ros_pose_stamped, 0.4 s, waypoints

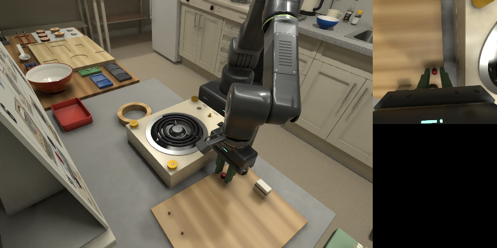R 511 326 882, 0 0 -100, -9 -100 0, 25. Base. Camera 841 507 1345, -53 -55 -65, -76 65 8
pose: {position: {x: 0.5109, y: 0.3260, z: 0.8820}, orientation: {x: 0.999, y: -0.046, z: -0.001, w: 0.001}}
gripper: {position: 0.0252}
base: {forward: 0.0000, left: 0.0000, turn_left: 0.000}

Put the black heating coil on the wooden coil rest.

pose: {position: {x: 0.5111, y: 0.3256, z: 0.9182}, orientation: {x: 0.999, y: -0.046, z: -0.001, w: 0.001}}
base: {forward: -0.0001, left: 0.0001, turn_left: -0.001}
